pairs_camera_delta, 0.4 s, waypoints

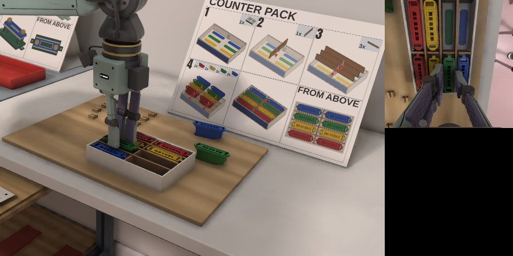R -131 12 764, -10 90 43, -51 33 -80, 19. Camera 1236, 10 -90 -43

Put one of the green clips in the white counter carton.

position x=-1 y=+1 z=+1 rotation rx=+0.5 ry=-0.3 rz=-0.3 grip=+40
